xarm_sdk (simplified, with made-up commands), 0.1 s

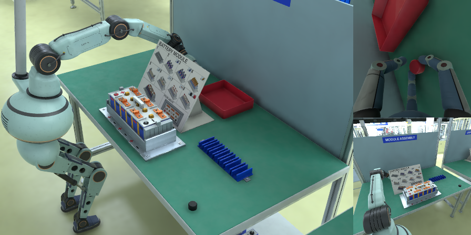R 695 -219 26, 20 -76 -62, -15 60 -78, 31, tips 0 -22 147, 22 12 147, -21 11 148. Base. Camera -514 -1859 1153, 45 70 -56, 84 -54 0
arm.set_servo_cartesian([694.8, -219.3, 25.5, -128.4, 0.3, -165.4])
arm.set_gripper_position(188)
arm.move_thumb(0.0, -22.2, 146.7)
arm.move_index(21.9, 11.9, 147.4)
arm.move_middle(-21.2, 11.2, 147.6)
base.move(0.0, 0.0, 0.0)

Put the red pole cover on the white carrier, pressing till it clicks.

arm.set_servo_cartesian([682.1, -187.3, 25.5, -128.5, 0.1, -165.6])
arm.set_gripper_position(100)
arm.move_thumb(0.0, -22.1, 146.7)
arm.move_index(12.9, 11.0, 144.4)
arm.move_middle(-13.2, 11.2, 144.6)
base.move(0.0, -0.1, 0.0)
